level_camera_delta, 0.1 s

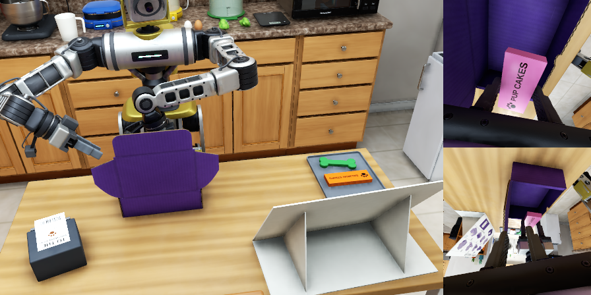R -344 613 867, 71 69 15, -40 22 89, 30. L -161 720 966, 28 96 -3, -12 6 99, 54. Base. Camera 840, -1 57 82, 100 3 0

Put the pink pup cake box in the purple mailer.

R508495493512510491500 L462510493500499500498 B500500500
